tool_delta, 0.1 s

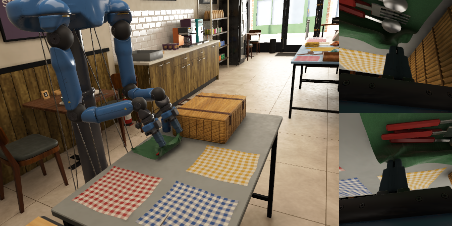R -80 580 1152, 43 88 -20, 41 0 91, 2. L 9 571 1281, 44 87 -21, 45 -1 89, 2. Base. Camera 1451, -3 34 94, 100 7 0

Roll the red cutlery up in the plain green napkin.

R509500494500491501498 L510501495499491499502 B500500500
